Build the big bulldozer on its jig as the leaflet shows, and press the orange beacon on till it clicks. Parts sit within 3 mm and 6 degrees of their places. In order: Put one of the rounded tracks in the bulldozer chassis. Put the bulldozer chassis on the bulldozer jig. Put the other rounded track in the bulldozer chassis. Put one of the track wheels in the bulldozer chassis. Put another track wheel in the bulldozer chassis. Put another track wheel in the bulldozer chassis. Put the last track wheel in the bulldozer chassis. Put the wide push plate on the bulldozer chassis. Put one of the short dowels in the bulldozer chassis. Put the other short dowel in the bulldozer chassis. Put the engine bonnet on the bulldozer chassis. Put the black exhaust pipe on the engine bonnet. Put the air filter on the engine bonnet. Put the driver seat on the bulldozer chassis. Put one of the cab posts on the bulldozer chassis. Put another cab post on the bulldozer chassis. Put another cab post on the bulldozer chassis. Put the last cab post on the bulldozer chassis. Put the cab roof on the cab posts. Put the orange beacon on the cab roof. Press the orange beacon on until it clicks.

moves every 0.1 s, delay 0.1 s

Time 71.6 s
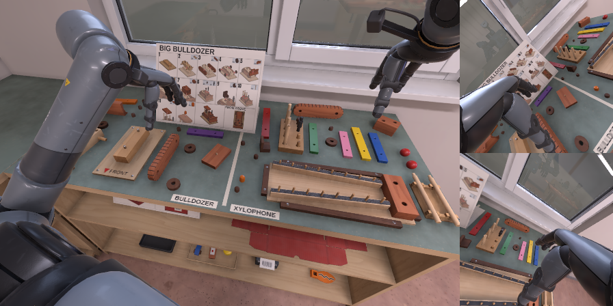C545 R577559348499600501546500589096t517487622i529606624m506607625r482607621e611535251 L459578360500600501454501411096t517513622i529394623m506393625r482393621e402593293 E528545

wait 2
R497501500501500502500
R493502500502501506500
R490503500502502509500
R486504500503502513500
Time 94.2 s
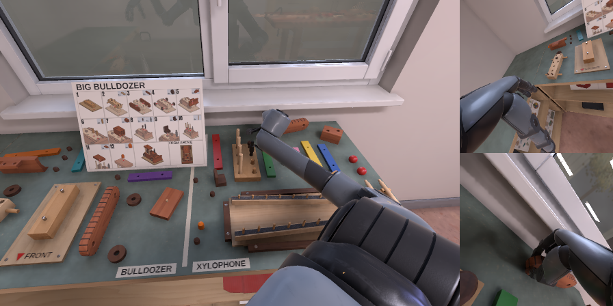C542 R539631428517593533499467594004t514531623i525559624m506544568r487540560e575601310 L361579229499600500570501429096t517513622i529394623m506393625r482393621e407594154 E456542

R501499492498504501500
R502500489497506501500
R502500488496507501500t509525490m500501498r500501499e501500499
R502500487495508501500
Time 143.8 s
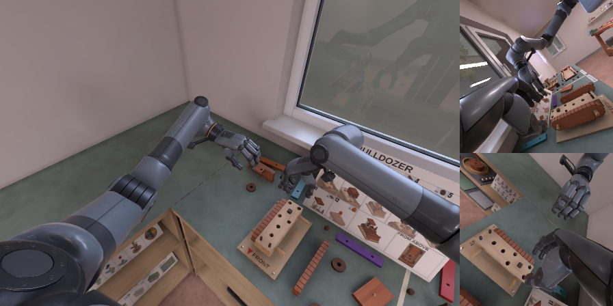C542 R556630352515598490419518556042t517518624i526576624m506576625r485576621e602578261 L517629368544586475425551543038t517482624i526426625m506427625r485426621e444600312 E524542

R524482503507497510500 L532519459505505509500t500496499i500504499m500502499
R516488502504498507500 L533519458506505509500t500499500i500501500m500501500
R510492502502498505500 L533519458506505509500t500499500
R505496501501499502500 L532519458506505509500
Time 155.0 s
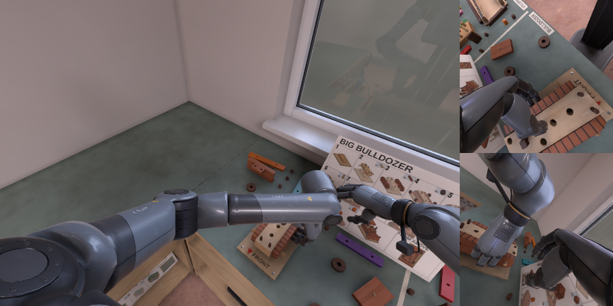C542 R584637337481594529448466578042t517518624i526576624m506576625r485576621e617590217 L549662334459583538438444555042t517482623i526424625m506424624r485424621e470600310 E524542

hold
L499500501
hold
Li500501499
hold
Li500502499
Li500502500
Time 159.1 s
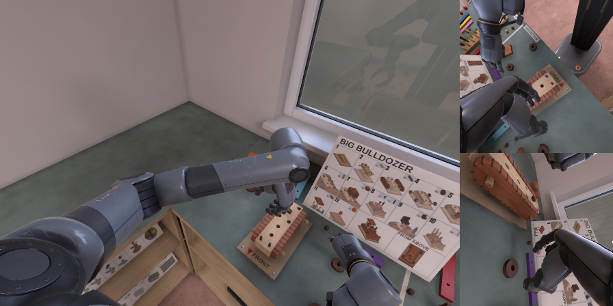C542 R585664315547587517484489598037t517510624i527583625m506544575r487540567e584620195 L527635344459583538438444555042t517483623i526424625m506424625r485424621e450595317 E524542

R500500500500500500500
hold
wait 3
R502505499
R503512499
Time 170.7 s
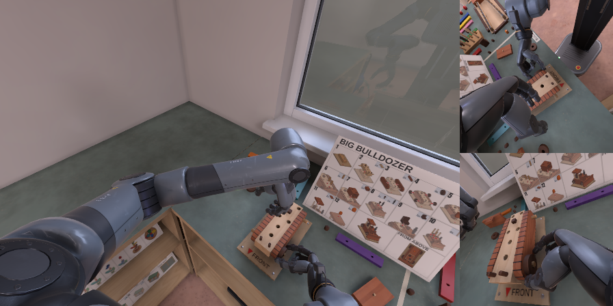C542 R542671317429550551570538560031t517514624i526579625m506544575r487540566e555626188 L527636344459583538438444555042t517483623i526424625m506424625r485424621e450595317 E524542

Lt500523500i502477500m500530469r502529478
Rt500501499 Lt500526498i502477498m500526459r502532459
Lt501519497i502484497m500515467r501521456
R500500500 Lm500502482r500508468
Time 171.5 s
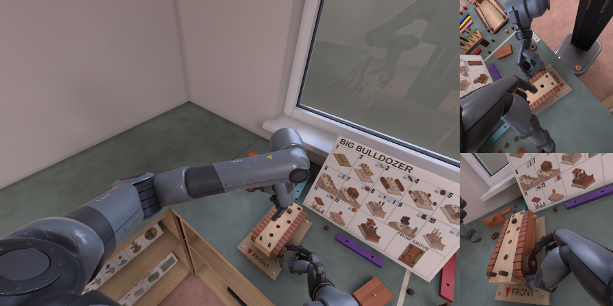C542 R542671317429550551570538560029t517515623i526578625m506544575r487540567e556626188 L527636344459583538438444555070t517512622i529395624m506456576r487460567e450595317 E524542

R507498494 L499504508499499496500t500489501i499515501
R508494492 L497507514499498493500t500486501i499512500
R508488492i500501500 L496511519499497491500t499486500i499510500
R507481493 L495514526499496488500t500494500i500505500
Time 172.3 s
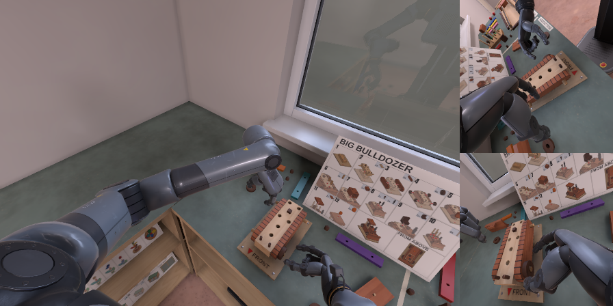C542 R547661312430550551570538560035t517511623i527581625m506544575r487540567e560623182 L525646362483593533420467550035t517490623i527419625m506456575r487460567e440599313 E524542

R501498500 L494520534502495482500t500502500i500497500m500500501r500500501
L494520534502495482500t500501500m500500501r500500501
L494520534503495483500
L494520533504495484500i500499500
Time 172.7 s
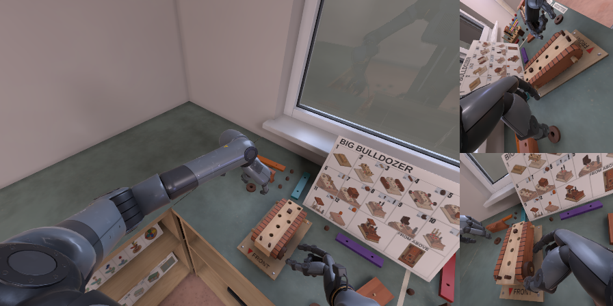C542 R548660312430550551570538560034t517512623i527581625m506544575r487540567e560623182 L523655377504594535410488543036t517490623i527417625m506456575r487460567e439602310 E524542

L494519531505495484500
L495516526504496486500
L496512520503497490500
L499508513503498493500
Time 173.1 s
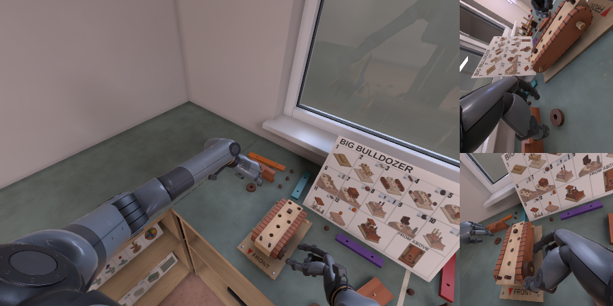C542 R548660312430550551570538560034t517512623i527581625m506544575r487540567e561623182 L521662390522589540407506536037t517490623i527417625m506456575r487460567e443603309 E524542

L499505508502498495500
L500502504
hold
hold
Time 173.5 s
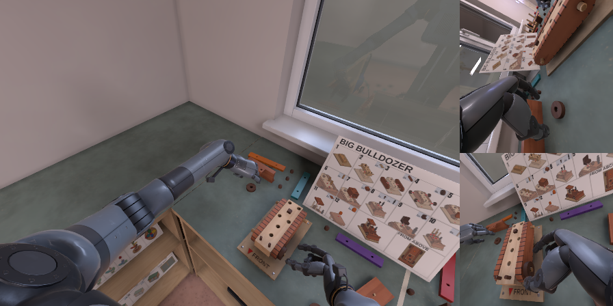C542 R548660312429550551570538560034t517512623i527581625m506544575r487540567e560623182 L521664393526587543407511535037t517490623i527417625m506456575r487460567e444604309 E524542

hold
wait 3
L502504500
L504509499
L505516499
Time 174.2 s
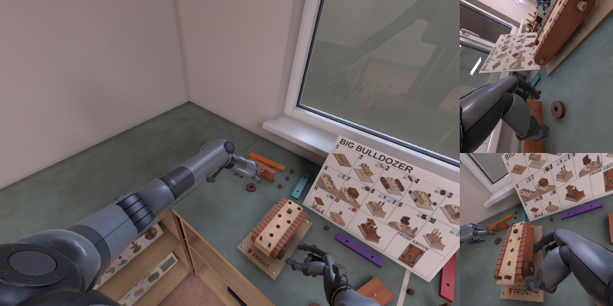C542 R548660312429550551570538560034t517512623i527581625m506544575r487540567e561623182 L522665393526587543407511535037t517490623i527417625m506456575r487460567e446604309 E524542

L504520499
L502520500
L501517500t500498500i500502500
L500513500t500496500i500504500m500500499r500500499
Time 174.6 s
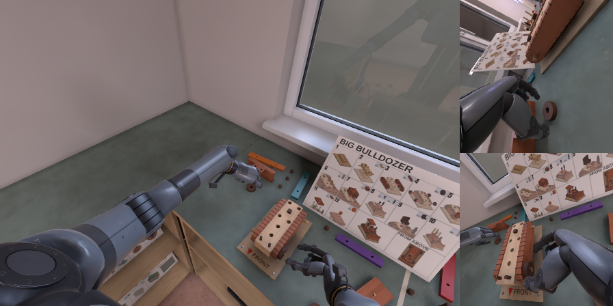C542 R548660312429550551570538560034t517512623i527581625m506544575r487540567e560623182 L523674393526587543407511535037t517490623i527417625m506456575r487460567e451604310 E524542

L500508500t500498500i500502500m500500499
L499504500t500495500i500505500
Lt500501500i500499500m500500501
Lt500499500i500502500m500500501r500500501
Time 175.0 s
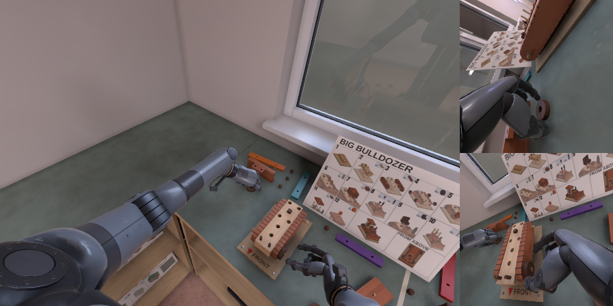C542 R548660312429550551570538560034t517512623i527581625m506544575r487540567e560623182 L523677393526587543407511535032t516487623i526421625m506456574r487460566e453603310 E524542

Lt501496500i500505500
Li500505500
Lt501495500i500505500
Lt501495500i500505500
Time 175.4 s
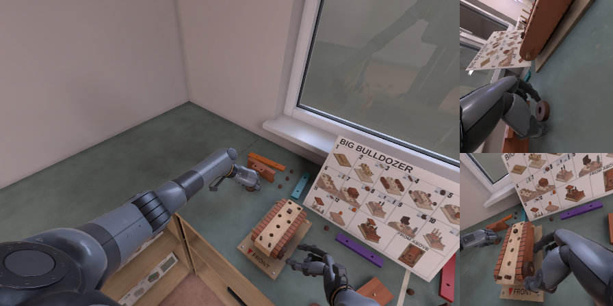C542 R548660312429550551570538560034t517512623i527581625m506544575r487540567e561623182 L523677393526587543407511535027t516485623i526425625m506456575r487460567e453603310 E524542

L500501500500500500500i500505500
Lt501496500i500505500
Lt501497500i500503499r500500499
Lt501491499i499509498m500500498r500500498
Lt502485497i499514496m500500497r500500497
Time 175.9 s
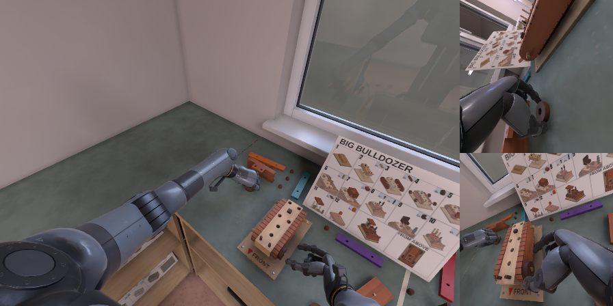C542 R548660312429550551570538560034t517512623i527581625m506544575r487540567e560623183 L523677393526587543407510535024t516483624i526429625m506456575r487460567e453603310 E524542

Lt502483497i499515496r500500497
L501500500t503485498i499513497m500500497r500500497
Lt503491499i500508498m500500497r500500497
Lt503493500i500507499m500500497r500500497
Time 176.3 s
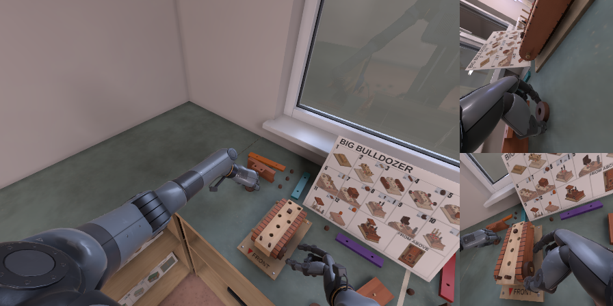C542 R548660312429550551570538560034t517512623i527581625m506544575r487540567e561623182 L523677393526587543407511535022t515482623i526430625m506456571r487460563e453603310 E524542

Lm500500497r500500497
L500499500m500500497r500500497
L499494500t502492499m500500497
L500486500
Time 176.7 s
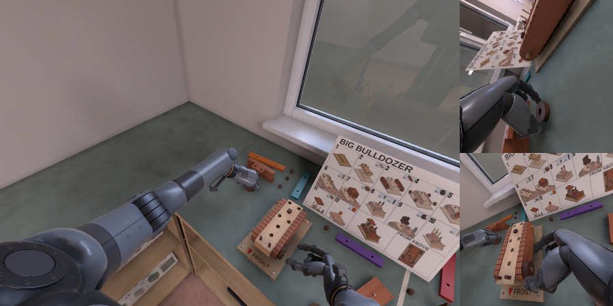C542 R548660312429550551570538560034t517512623i527581625m506544575r487540567e560623182 L523677393526587543407511535023t516482624i526429625m506456568r487459559e452604310 E524542

L500475500m500500497r500499499
L500468498499500500500
L500466497497499500500
L500468496495498500500t501491499i499509498m500499499r500499499
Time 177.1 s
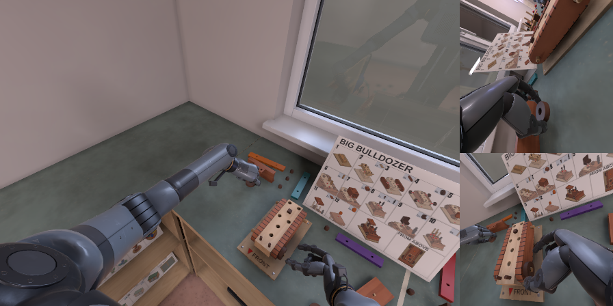C542 R548660312429550551570538561034t517512623i527581625m506544575r487540567e561623182 L523665392525587542407511534023t516482624i526429625m506456565r487459558e445604309 E524542

L499474494493496500500t501489498i499511497
L499480492491495500500t501491499i499509498r500499499
L499484489488494500500t501492499i499507498
L497488486485492500500t502492499e490497501
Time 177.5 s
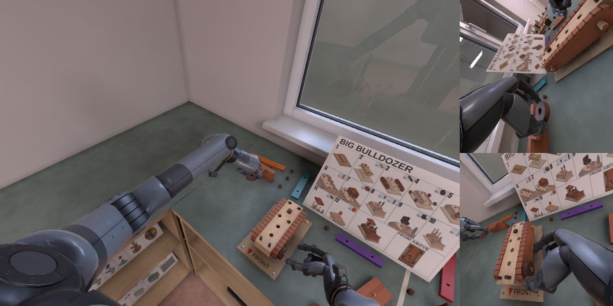C542 R548660312429550551570538561034t517512623i527581625m506544575r487540567e561623182 L522654389523592533405514527023t515482624i526430625m506455564r486458557e440603309 E524542

L497491485484491499500
L496494485484491498500t502491499i499509499
L497496485484491498500t502492499i500507499
L496497485484492497500t501491499i499509499
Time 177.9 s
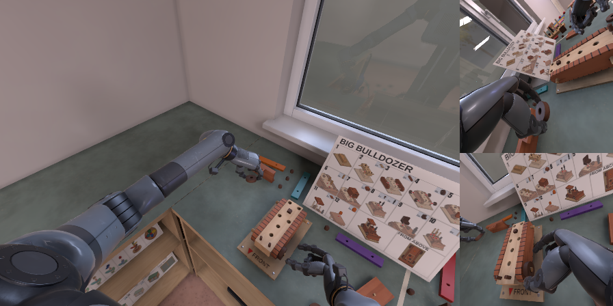C542 R548660312429550551570538560034t517512623i527581625m506544575r487540567e561623182 L520651382521597513402520509023t516482624i526429625m506455564r486457557e436603308 E524542

L496498484484492496500t501492499i499508498
L496499485484491496500
L496500485485491495500t502492499
L495500484485491494500
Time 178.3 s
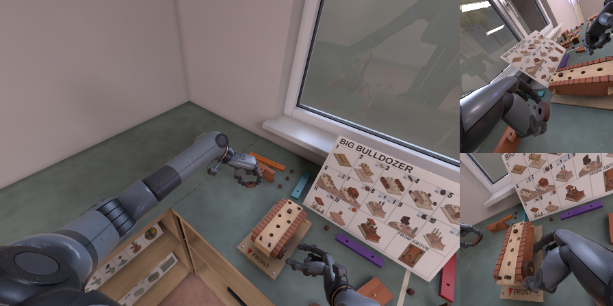C542 R548660312429550551570538560034t517512623i527581625m506544575r487540567e561623182 L519650374526596493404525491023t515482624i526430625m506455564r486457557e433606304 E524542

L495501484485491494500
L495501484486491494500
L496501484486492492500
L495501484486492491500
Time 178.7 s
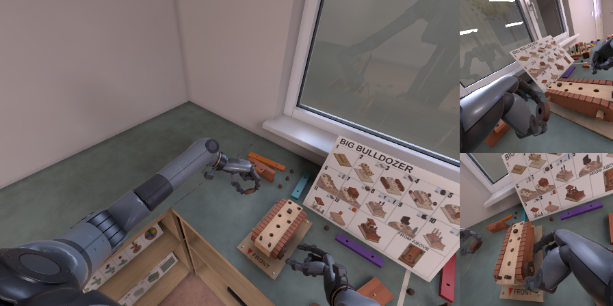C542 R548660312429550551570538560034t517512623i527581625m506544575r487540567e561623182 L517650366537590476409530471023t516482624i526429625m506455564r486457557e429609298 E524542

L495502484486491491500
L495503484487491491500
L495503483487491490500
L495503483488491490500
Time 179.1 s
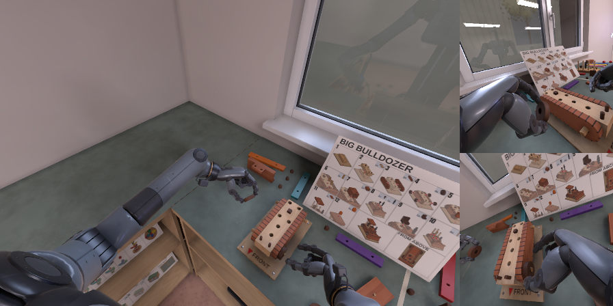C542 R548660312429550551570538561034t517512623i527581625m506544575r487540567e561623182 L515651359553577465419534453023t516482624i526429625m506455564r486457557e425614289 E524542

L495503483488491489500
L495504483489491488500
L495506483490492489500
L496507484490493489500
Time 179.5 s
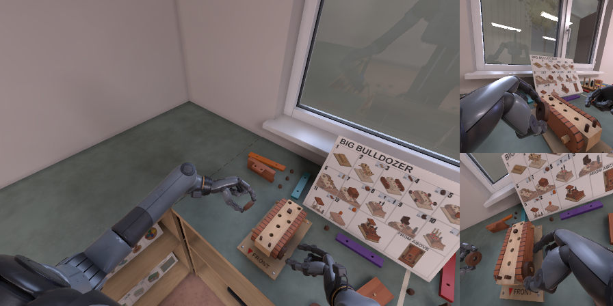C542 R548660312429550551570538561034t517512623i527581625m506544575r487540567e561623182 L514652352570560461433537436023t516482624i526429625m506455564r486457557e423619277 E524542

L496508487492493491500
L497511490495495493500
L499517492497497495500
L500523493497497496500
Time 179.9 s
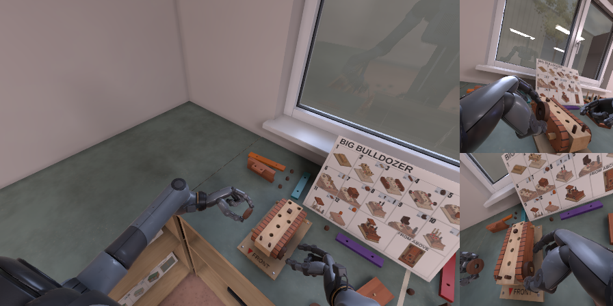C542 R548660312429550551570538561034t517512623i527581625m506544575r487540567e561623182 L512655346580547463444538427023t516482624i526429625m506455564r486457557e426622269 E524542

L501526495
L503526496499499499500
L503521497t501491499
L501515498t501492499i499507499
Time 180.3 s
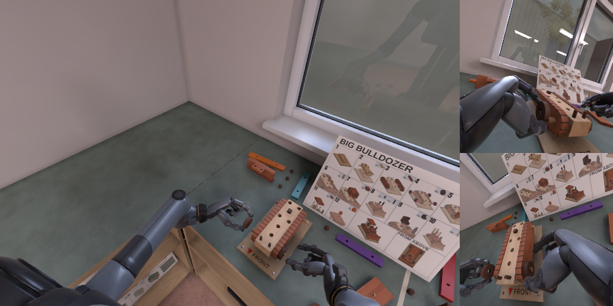C542 R548660312429550551570538560034t517512623i527581625m506544575r487540567e560623182 L513666344583543464447538424023t516482624i526429625m506455564r486457557e431624269 E524542

L501508499
hold
L500500500
hold
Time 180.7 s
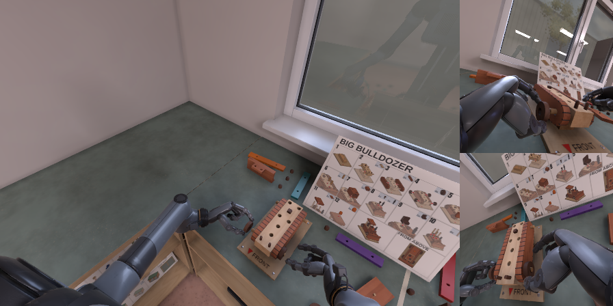C542 R548660312429550551570538560034t517512623i527581625m506544575r487540567e560623182 L514669344582543463447538424023t515482624i526429625m506455564r486457557e432624269 E524542

hold
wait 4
L501499498499502499500
L503497496499503499500
L505498496499502499500
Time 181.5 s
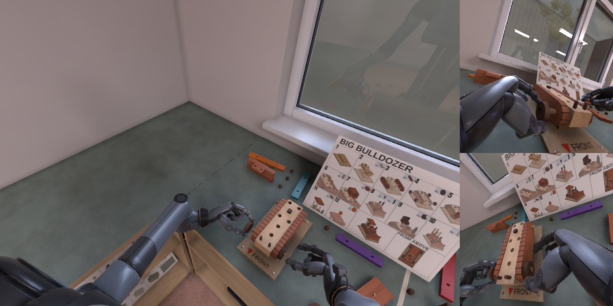C542 R548660312429550551570538560034t517512623i527581625m506544575r487540567e561623182 L514669343582542461445538425023t515482624i526429625m506455564r486457557e432624270 E524542

L505500495
L506500495
L506500494
L507499493
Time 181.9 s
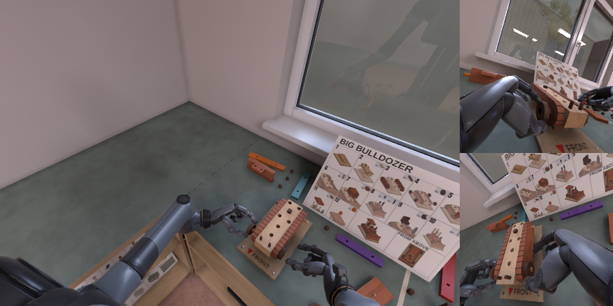C542 R548660312429550551570538560034t517512623i527581625m506544575r487540567e561623182 L517669341582541460445538425023t515482623i526429625m506455564r486457557e432624268 E524542

L507500493
hold
L501500499
L501500499500501500500
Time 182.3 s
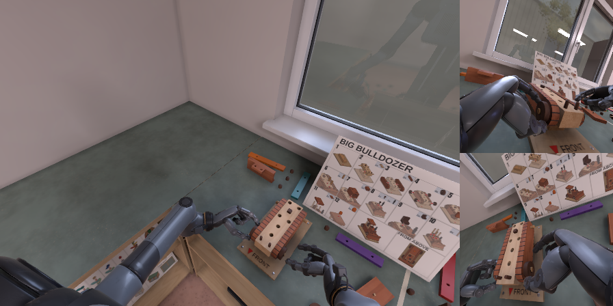C542 R548660312429550551570538560034t517512623i527581625m506544575r487540567e561623182 L518669339582541461445538425023t515482623i526429625m506455564r486457557e433625267 E524542

hold
hold
L500500500t502494500i500506499
Lt501498500i500502500
Lt500501500i500499500
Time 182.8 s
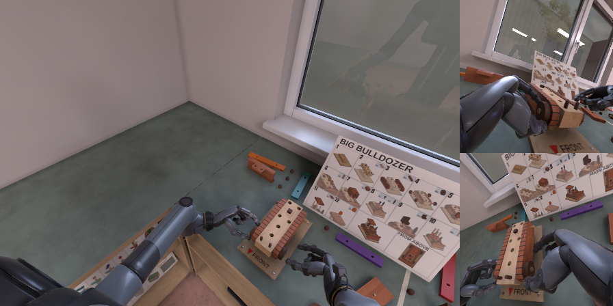C542 R548660312429550551570538560034t517512623i527581625m506544575r487540567e561623182 L518669339582541460445538426024t516482624i526429625m506455564r486457557e433625267 E524542

Li500499500
Lt500502500i500498500
Lt500502500i500498500
Lt500504500i501496500
Lt500503500i501495500
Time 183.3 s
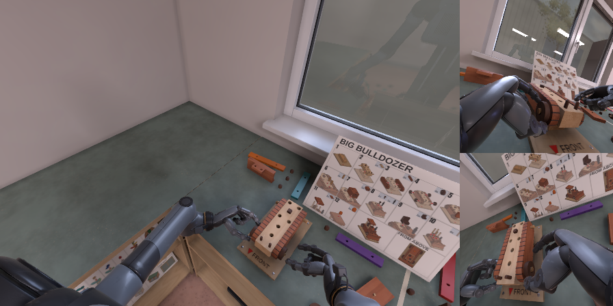C542 R548660312429550551570538560034t517512623i527581625m506544575r487540567e560623182 L518669339582541460445538426028t516485624i526426625m506455564r486457557e433625267 E524542

Lt500501500i500497500
Lt500499500i500498500m500501503r500501502
Lt501498500m500500506r500501505
Lm500500506r500501505
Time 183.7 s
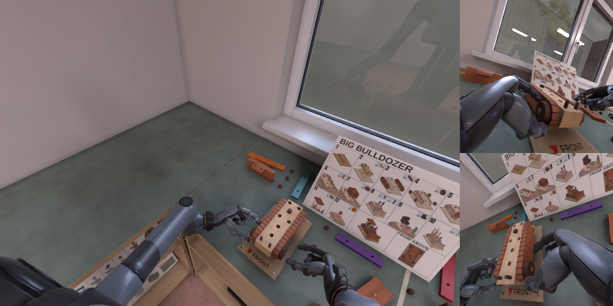C542 R548660312429550551570538560034t517512623i527581625m506544575r487540567e560623182 L519669339582541460445538426030t516486624i526422625m506456566r487458559e433625267 E524542

Lm500500506r500501505
Li500501500m500501505r500501504
Lr500501504
R501499500 Lt500502500i500498500m500500503
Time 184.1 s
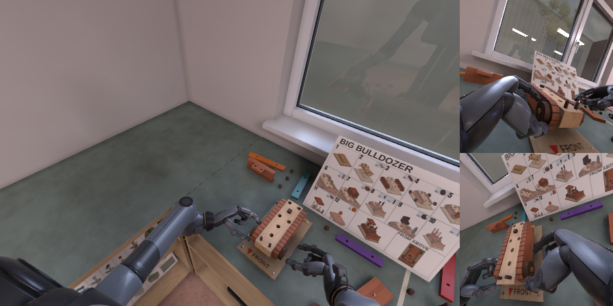C542 R548660312429550551570538560034t517512623i527581625m506544575r487540567e560623182 L519669339582541460445538426029t516485624i526423625m506456573r487460565e433625267 E524542

R505498498 L496499504t500503500i500496500
R511497495 L491496508r500500501
R519495491 L490488509
R527492488e525489487 L492479508e486495502
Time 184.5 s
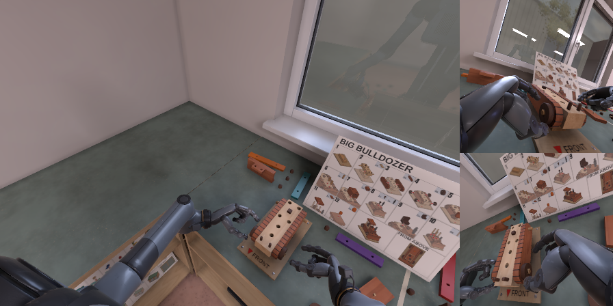C542 R553658310430550551570538560034t517512623i527581625m506544575r487540567e564622180 L516666342582541460445538426033t516488624i527419625m506456575r487460567e431624268 E524542

R535491484e532485484 L495471504501501501500
R539489482e533481483 L498468500502502503500t500503500i500498500
R542488481e534477482 L503474495503503504500
R542488481 L507482491505504505500
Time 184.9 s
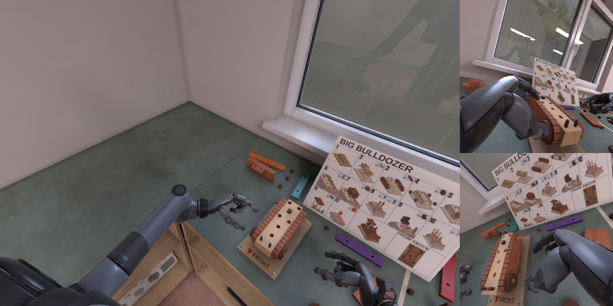C542 R569654303430550551570538560034t517512623i527581625m506544575r487540567e578614173 L515654342579546459441538428036t516490624i527418626m506456575r487460567e424622269 E524542

R542489482 L511488487507506508500t501501500
R541489482 L515491483509507510500
R536490484 L517493480510508511500
R529492487 L517495478511509511500
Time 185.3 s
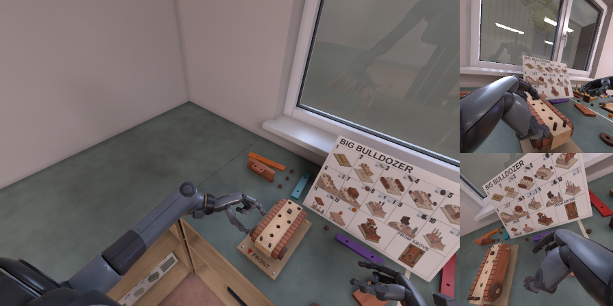C542 R587649295429549551570538560034t517512623i527581625m506544575r487540567e591601167 L520651335567562459429536440037t517491624i527417625m506456575r487460567e419619269 E524542

R520495491 L517496477512510511500
R513496495 L518497477513509511500
R506498497 L518498478514509510500
R502500499 L518498477514509509500
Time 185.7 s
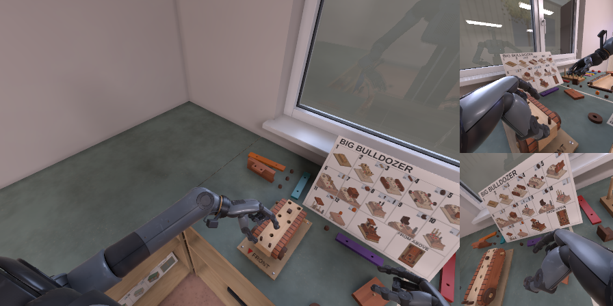C542 R593647292430550551570538560034t517512623i527581625m506544575r487540567e596595165 L527650325550579465416534458037t517491624i527417625m506456575r487460567e417618272 E524542

L518498476514509509500
L518499476514509509500
L518499476515510508500
L517499476515510507500
